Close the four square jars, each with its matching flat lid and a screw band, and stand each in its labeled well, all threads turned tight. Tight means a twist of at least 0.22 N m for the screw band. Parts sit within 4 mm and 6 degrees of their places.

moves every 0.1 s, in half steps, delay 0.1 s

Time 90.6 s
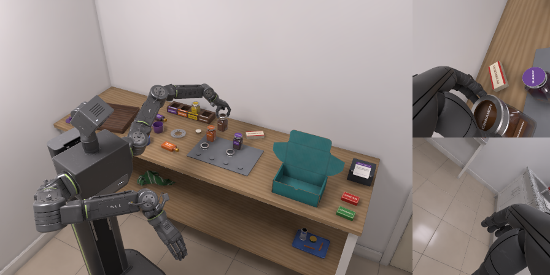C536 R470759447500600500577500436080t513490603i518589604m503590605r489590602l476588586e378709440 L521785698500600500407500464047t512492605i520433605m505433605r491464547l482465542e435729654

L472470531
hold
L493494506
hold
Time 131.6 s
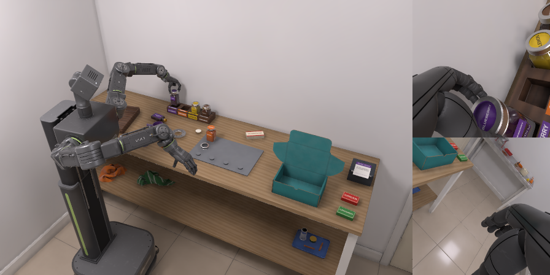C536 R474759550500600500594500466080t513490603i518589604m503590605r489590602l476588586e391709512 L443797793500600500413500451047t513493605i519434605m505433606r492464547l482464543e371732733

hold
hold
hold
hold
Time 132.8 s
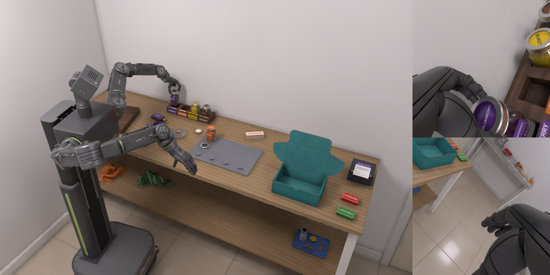C536 R474759550500600500594500466080t513490603i518589604m503590605r489590602l476588586e391709512 L443798793500600500413500450047t512493605i519434605m505433606r492464547l482464543e372732733

L498528499
L496532498
L497534497
L497534497
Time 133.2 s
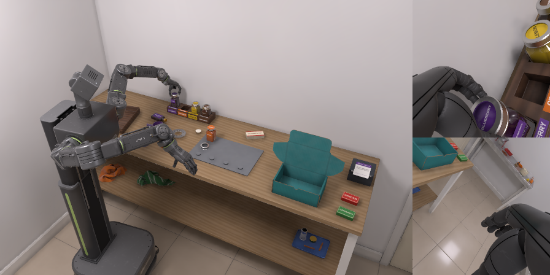C536 R474759550500600500594500466080t513490603i518589604m503590605r489590602l476588586e391709512 L444803793500600500413500450047t511493605i519434605m505433606r492464547l482464543e373735733

L497528497t502484499
L497520497
L496512498
hold
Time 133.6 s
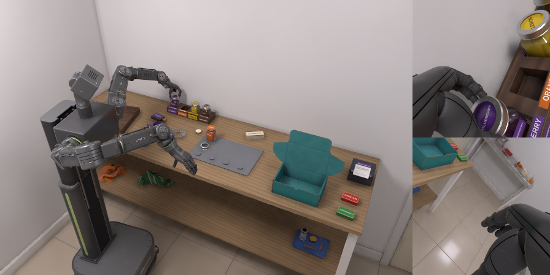C536 R474759550500600500594500466080t513490603i518589604m503590605r489590602l476588586e391709512 L444808793500600500413500450047t512493605i519434605m505433606r492464547l482464543e373737734

L496500498
hold
hold
hold
L497498497500518500500t500481497i499510498m501509498
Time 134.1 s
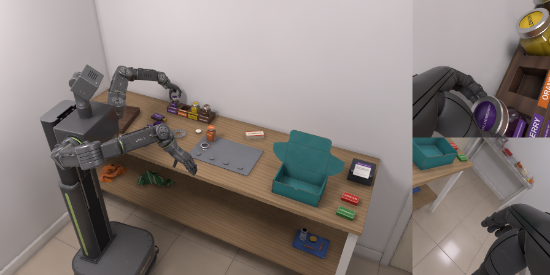C536 R474759550500600500594500466080t513490603i518589604m503590605r489590602l476588586e391709512 L444809793500600500413500450047t513493605i519434605m505433606r492464547l482464543e374738734

L497498497500536500500t501477497i499512498m501511498
L497498497500564500500t501477496
L495498496500584500500m500511497
L495498496500588500500
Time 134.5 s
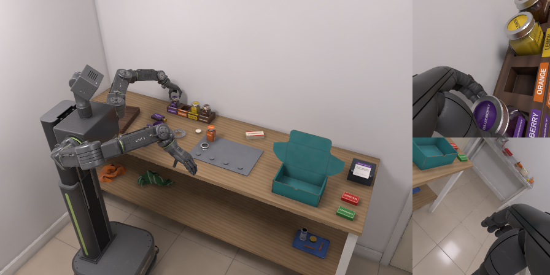C536 R474759550500600500594500466080t513490603i518589604m503590605r489590602l476588586e391709512 L443809793500600500405499469047t513492605i520434605m506433606r492464547l482464543e373743734

L496498494501580498500t500483498i499509499m500509498
L497496497t500494500i500503500m500503500
L496496500501520498500t500501500i500499500m500500501
L495496502500490500500t500501500i500499500m500499500
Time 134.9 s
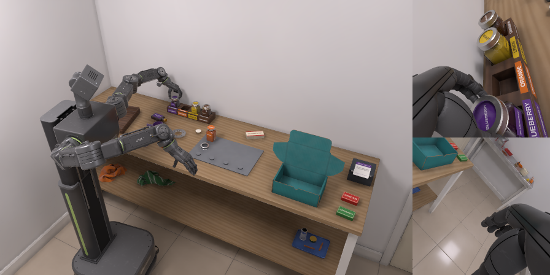C536 R474759550500600500594500466080t513490603i518589604m503590605r489590602l476588586e391709512 L443809793500600500400500507048t513493605i520433605m505432606r492464547l482464543e383752734

L496498500500464500500t500501500i500498500m500498500e459478504
L494498500499428502500t500502500i500498500m500498500
L494498500502396501500t500505500i499494500m500493500r500501501l500501501
L494494498503380499500t500503500i499494500m500494499l500500502
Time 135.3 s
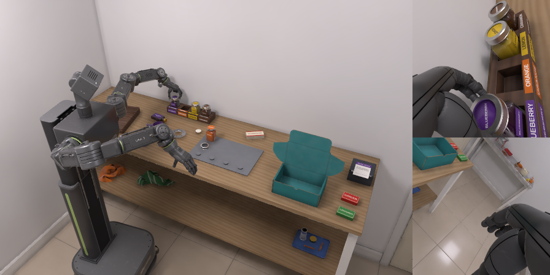C536 R474759550500600500594500466080t513490603i518589604m503590605r489590602l476588586e391709512 L443810793499600500401499486053t513496605i520430605m505429606r492464547l482465543e379750734

L497492497503380497500t499500500r500502505l500501503
L500492494502388494500r500501504l501502505e565370480
L501498492500394494500e598386469
L500502494500396496500m500501500r500500502l500500502e617414465
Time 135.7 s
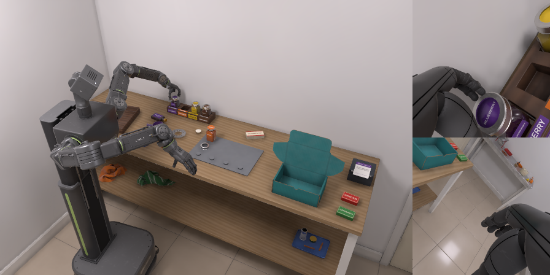C536 R474759550500600500594500466080t513490603i518589604m503590605r489590602l476588586e391709512 L442809794498600501429499430060t512497605i519424605m505424605r492466551l482467547e377731733

L500502496500392496500i500501500l500500502
L497502497501378498500r500500502
L496500498503364499500
L496500498504354500500r500500502
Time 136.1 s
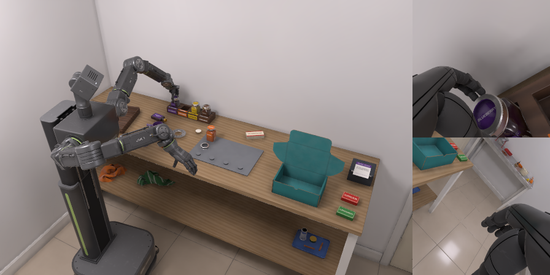C536 R474759550500600500594500466080t513490603i518589604m503590605r489590602l476588586e391709512 L443809793499600499480499402059t512497605i519425605m505425605r492466554l482467550e394719728

L494498498504358500500
L494498498503378499500
L493498495500404500500t500496500i500504500m500504500
L493498495500436500500m500505500
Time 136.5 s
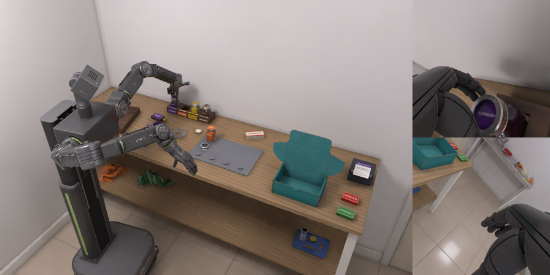C536 R474759550500600500594500466080t513490603i518589604m503590605r489590602l476588586e391709512 L443809793500600501550501413059t512497605i519425605m505425605r492466555l482467550e405726727

L493498495500462500500t500496500i500504500m500505500
L493498497500482500500t500496500i500503500
L496498498500500500500i500502500m500502500
L499498497500526500500t501488499i500505500m500505499r500500498l500500498
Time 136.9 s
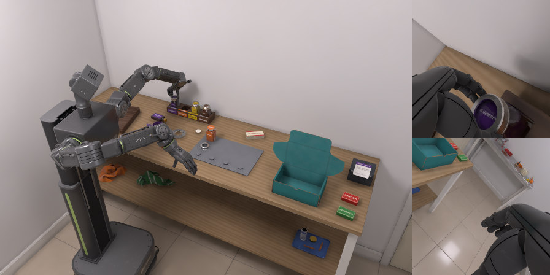C536 R474759550500600500594500466080t513490603i518589604m503590605r489590602l476588586e391709512 L443809793500600500568501426050t512492605i520429605m505430605r492466555l482467550e407733728

L498498499500558500500t501480497i499509499m500509498
L498498499500594500500t501480497i499511499m500510498r500500498l501500498e474424489
L496498500498622499500i499512499m500511498r500500498l501499498
L496498498498638499500t500486498i500509499m500509499r500500498
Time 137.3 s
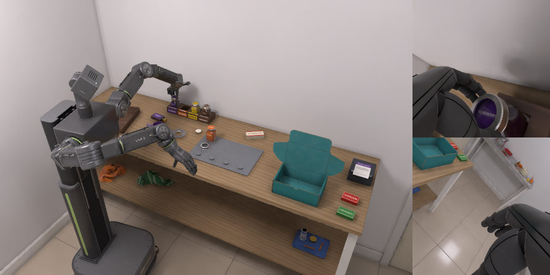C536 R474759550500600500594500466080t513490603i518589604m503590605r489590602l476588586e391709512 L443809793499600501541501409047t513490604i520430605m505431605r492466553l482467548e405728727

L494498498498638499500t500489499i500507499m500507499r500500498l500500498
L494498498500624500500t500491500i500505500m500505500r500500498l500500498
L496498498501608498500t500493500i499504500m500504500r500500498
L498496499501598498500t500494500i499503500m501503500l500500498
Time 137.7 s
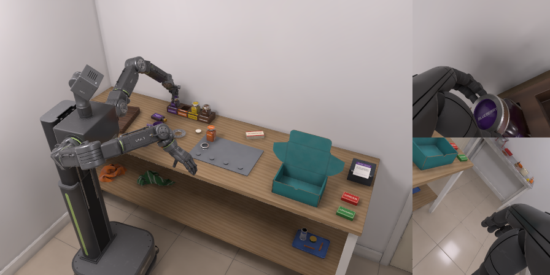C536 R474759550500600500594500466080t513490603i518589604m503590605r489590602l476588586e391709512 L443809793499600499472499404048t513491605i520431605m505431605r492466550l482466545e397719727

L498498499501592498500t499492499i499504500m501504499r499499499l500499499
L498498499500592500500t499489499i500505500m500505499
L497500497500592500500t499487499i500506500m500506499r500499499l500499499
L500502496500604500500t499488499r500499499
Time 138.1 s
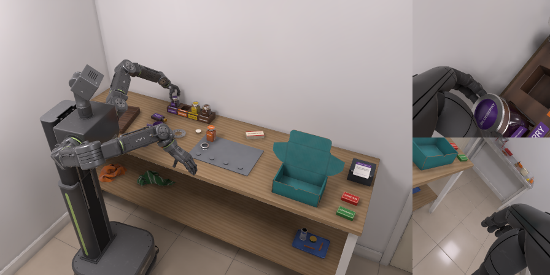C536 R474759550500600500594500466080t513490603i518589604m503590605r489590602l476588586e391709512 L443809794499600500430499429048t513491605i520431605m505431605r491465549l482465544e380727732

L500502494498622499500t499490499m500505499r500499498
L502502494499626497500t499491499
L502502494499618497500t499492499i499505499m500504499
L502500494500584496500t499497500i500502500m500502500
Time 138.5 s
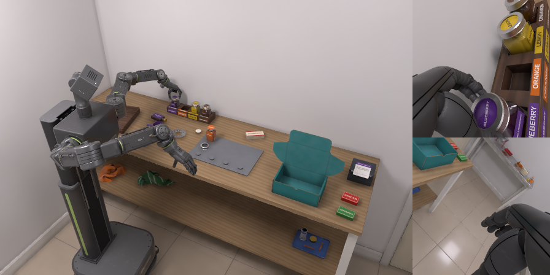C536 R474759550500600500594500466080t513490603i518589604m503590605r489590602l476588586e391709512 L443809793498600500404498473047t513491605i520430606m505431605r492464547l482465543e374748734

L500496496501544498500t500501500i500500501m500500501r500500501
L497496497501506498500i500499500m500499500
L497496497500476500500t500501500i500498500m500498500
L494498498501440503500t500501500i500497500m500497500
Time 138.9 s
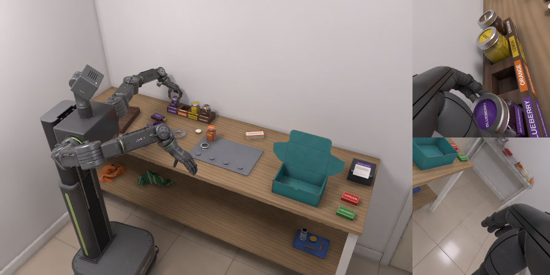C536 R474759550500600500594500466080t513490603i518589604m503590605r489590602l476588586e391709512 L443810793500600500400500505051t513493604i520429606m505430605r492464548l482465543e384754734

Re502502501 L496496500502402501500t500504500i500496500m500496500e421428502
L496494498503384499500m500496500l500500501
L497492497502382496500r500500501l500502502
L500492494502390494500r500503503l500501502e540368487
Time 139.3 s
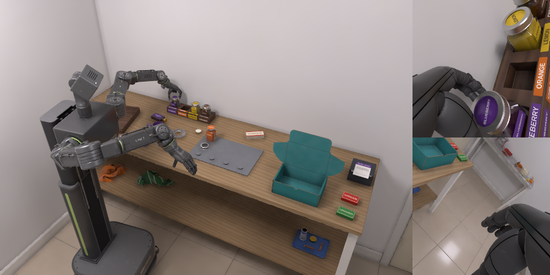C536 R474759550500600500594500466080t513490603i518589604m503590605r489590602l476588586e391709512 L443810794498600500406498466057t513496605i521426606m505426605r492464548l482465543e373746734

L500496494500396494500r500503504l501502503
L500498494500398496500t499500500l501502503
L500502494500398496500i499500500l500501504
L498504495501388498500r500500502
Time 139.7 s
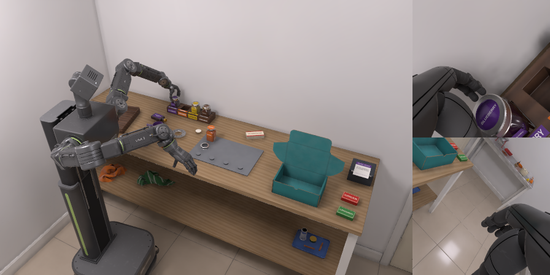C536 R474759550500600500594500466080t513490603i518589604m503590605r489590602l476588586e391709512 L443809793499600500446500416059t513497604i520425606m505425605r492467552l482468547e382726732

L496502498503372499500
L494500500503360499500
L496498500503352499500r500499501
L494498498503366499500
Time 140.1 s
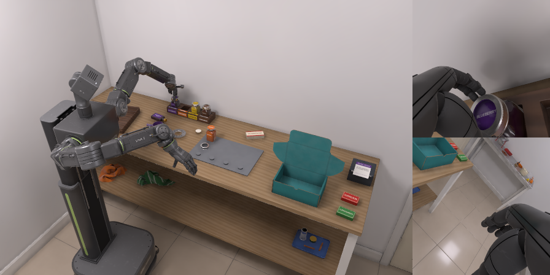C536 R474759550500600500594500466080t513490603i518589604m503590605r489590602l476588586e391709512 L443810793500600500509500400059t512497604i520425606m505425605r492467554l482468550e397722728

L495498496500388500500t500498500m500502500r500499501
L493498495500422500500t500495500i500504500m500505500
L493498495500450500500r500500501
L493498495500474500500t500495500i500504500m500504500
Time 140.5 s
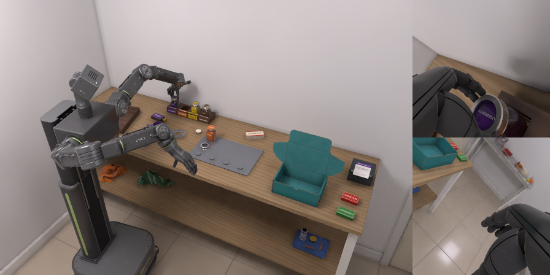C536 R474759550500600500594500466080t513490603i518589604m503590605r489590602l476588586e391709512 L443809793500600500562500421054t513494604i520427606m505428605r492466555l482468550e404732729

L495498496500488500500t500499500i500499500m500501500
Lt501491500i500503500m500504500r500500499
Lt501482498i500508499m500508498r500500497l501499498
Lt501477496i499511499m500511497
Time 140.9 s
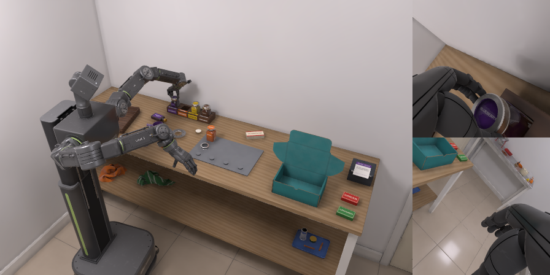C536 R474759550500600500594500466080t513490603i518589604m503590605r489590602l476588586e391709511 L443809793500600500568500427049t513491605i520429606m505430605r492466555l482468550e405735729

Lt501480497i499509499m500509498r500500497
Lt501483498l500500498
L497498501500518500500t501488499i500506500m500506499r500500498
L497498501500542500500t500491499i500505500m501505500r500500498l500500498
L497498501500578500500t500493499i500504500m501504500r500500498l500500498
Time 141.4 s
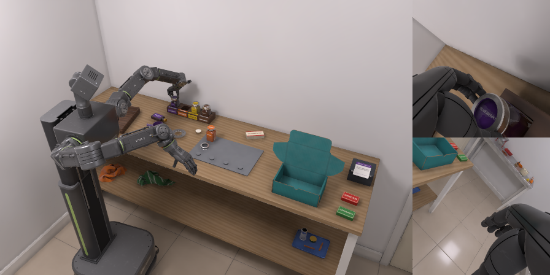C536 R474759550500600500594500466080t513490603i518589604m503590605r489590602l476588586e391709511 L443810793500600500567500426047t513490605i520430605m505431605r492466551l482467547e405735729

L497498501500608500500i499503500r500499498e465418490
L496500498500630500500t501493500l500499499
L494500498500640500500m500503499
L495500496498634499500t501492500i500503500r499499500
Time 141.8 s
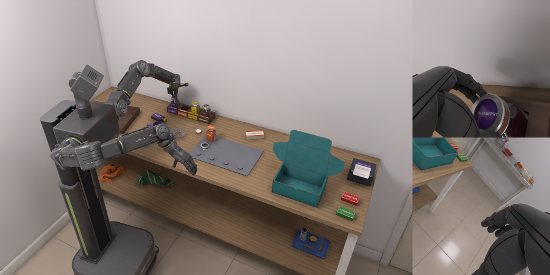C536 R474759550500600500594500466080t513490603i518589604m503590605r489590602l476588586e391709512 L443809793499600500524501403048t512492604i520430605m505431605r492466549l482466545e401724728

L497498497498622499500t501489499m500504499
L498498499501610498500t500487499i500505500m500505499r500499499l500500499
L497498501501602498500m500506499
L497498501503598499500t500489499l500499499
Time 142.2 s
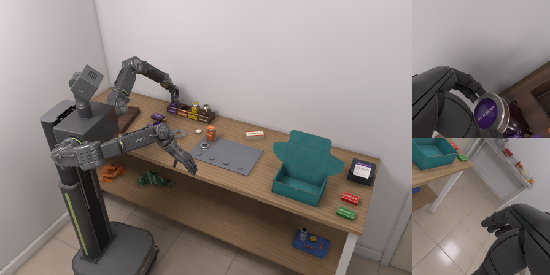C536 R474759550500600500594500466080t513490603i518589604m503590605r489590602l476588586e391709512 L443810793499600499458499409048t513491604i520430605m505431605r491465549l482466544e390721729

L498500499501598498500t500490499r500499499
L500502496500610500500t499491499m501505499
L502502494498626499500i499504500m501504500
L502502494499628497500
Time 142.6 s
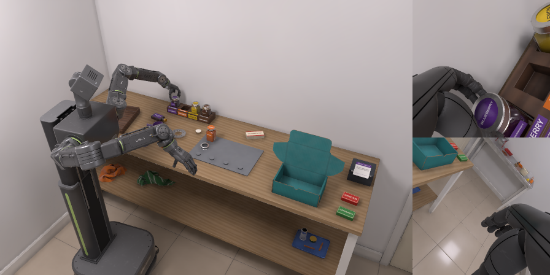C536 R474759550500600500594500466080t513490603i518589604m503590605r489590602l476588586e391709512 L442809794499600500423499437048t514491605i520430606m505431605r492464548l482465543e373738734

L502502494499618497500t498493500
L502500494500584496500t499497500i500502500m500502500
L500498494501544498500t500501500i501500500m500501500
L498496495500506500500t501501500i500499500m500499500
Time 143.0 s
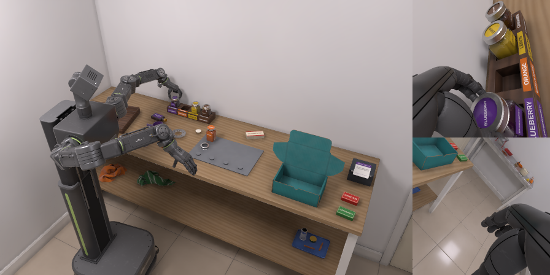C536 R474759550500600500594500466080t513490603i518589604m503590605r489590602l476588586e391709512 L443810793500600500400500500049t513491604i520429606m505431605r492464547l482465543e382754734

L497496497500476500500t501501500i500498500m500498500
L494496498500440500500t501501500i500497500m500497500
Re502502501 L494494500502404501500t501503500i500496500m500496500e419428501
L496494498502384501500t500504500i500498500m500496500r500500501l500500501
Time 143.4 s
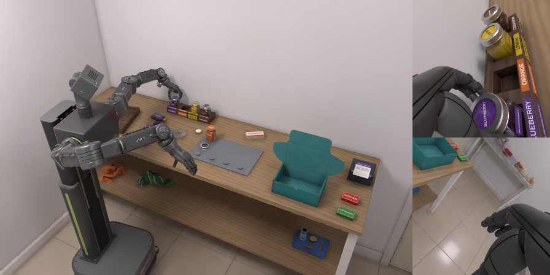C536 R474759550500600500594500466080t513490603i518589604m503590605r489590602l476588586e391709511 L443810793500600500400500495053t514493604i520428606m505429605r492464547l482465543e379753734

L497492497502382496500t499503500i500499500r500502503l500501503
L500494494502390494500t499501500r500501502l501502504e540366487
L500496494502396494500r500501505l500501503
L500500494500398496500r500501504e609396472
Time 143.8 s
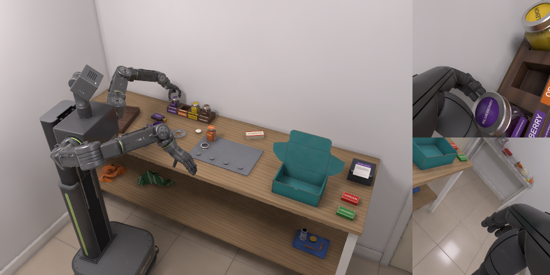C536 R474759550500600500594500466080t513490603i518589604m503590605r489590602l476588586e391709511 L442810794498600500421499439059t513497604i520425606m505425605r492465550l482466546e374736734

L500502494500398496500r500500503l500500501
L498502495499388497500r500501503l501501503
L496500498501372498500
L496500500503358499500
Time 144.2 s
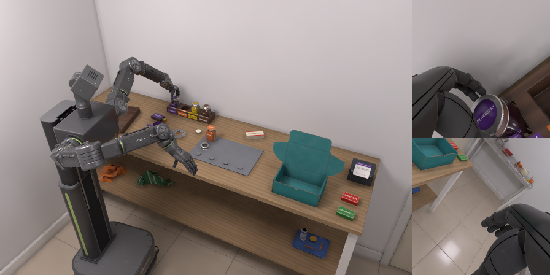C536 R474759550500600500594500466080t513490603i518589604m503590605r489590602l476588586e391709512 L443810793499600499464499407059t513497604i520425606m505425605r492466554l482467548e390721729

L496498500504352500500
L494498498504366500500
L493498495502390501500t499498500m500502500
L492500494500422500500t499495500i500504500m500505500
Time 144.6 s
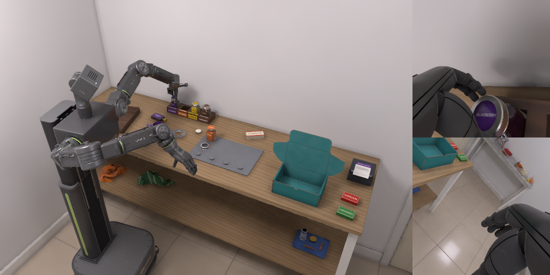C536 R474759550500600500594500466080t513490603i518589604m503590605r489590602l476588586e391709511 L443810793500600500536500407059t513497604i520425606m505425605r492467556l482467550e401728729

L493500495500450500500t500495500m500505500
L493498495500472500500t500495500i500504500m500504500
L495498496500488500500t500498500i500499500m500501500
L498498499500514500500t501491500i499503500m500504499r500499499l500500499
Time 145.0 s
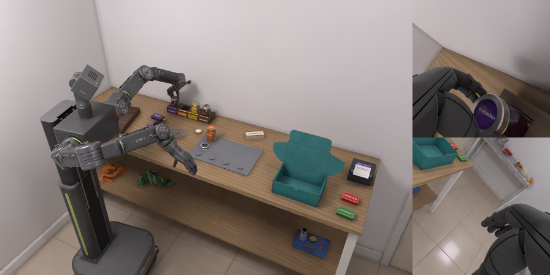C536 R474759550500600500594500466080t513490603i518589604m503590605r489590602l476588586e391709511 L443810793500600500567500425051t512493604i520429606m505430605r492467556l482467550e405735729

L497498501500540500500t501482498i499507499m500508498r500500497l500500498
L497498501500576500500t502477497i499510499m500510498
L497496501500608500500t501481497r500500497l501500498
L496498500500632500500l501500498e454420491
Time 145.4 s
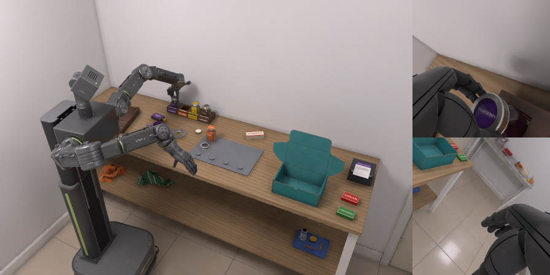C536 R474759550500600500594500466080t513490603i518589604m503590605r489590602l476588586e391709511 L443810793500600500554501416047t513490605i520430605m505431605r492467553l482467548e403732729

L496498498498642499500t500486498i500507499m500507499r500500498
L494498498498636499500t500488499i500505500m500506500r500500498l500500498
L496498498500624500500t500490500i500504500m500505500r500500498
L496496498501612498500t500492500i499503500m501504500r500500498l500500498
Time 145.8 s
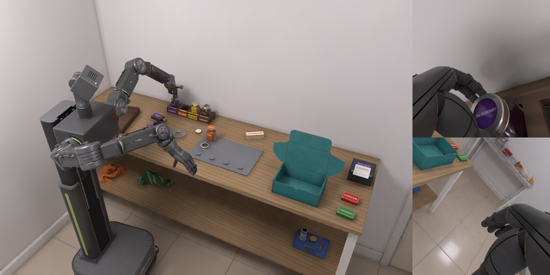C536 R474759550500600500594500466080t513490603i518589604m503590605r489590602l476588586e391709512 L443810793500600499487499401047t512491604i520430605m505431605r492467551l483467546e395721728

L497496501503604499500t500493500r500499498l500499499
L498498499503600499500t500493499r499499499
L498500499500600500500t500489499i500505500m500506499r499499500
L500500496500612500500t500486498i500506499m500507498r500499499l500499499
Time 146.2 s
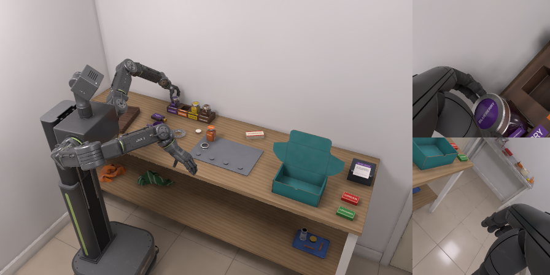C536 R474759550500600500594500466080t513490603i518589604m503590605r489590602l476588586e391709511 L443810794499600500435500424048t513492605i520430605m505431606r492466549l482466544e379728732

L500502494498626499500t499488499i500506500r500499499
L503502493499628497500t498490499i499505500m500505499
L503502493500616496500t498493499i499504500m500504499r500499499
L503498493500580496500t498497500i500502500m501502500
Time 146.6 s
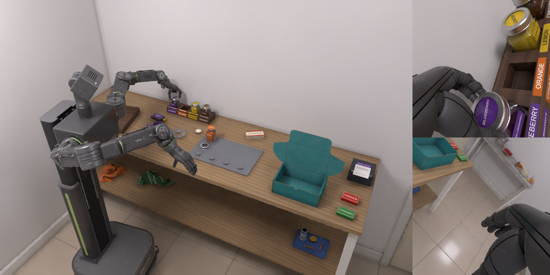C536 R474759550500600500594500466080t513490603i518589604m503590605r489590602l476588586e391709511 L443810794498600500403498474048t516490605i520429605m505431605r492465548l482465544e375749734

L500494494502540496500t500501500i501500500m501500500r500501500
L499492493501502498500t499501500i501499500m501499500r500501501
L498494495500476500500t499501500i500498500m500498500
L496496498500448500500t499501500i500497500m500497500
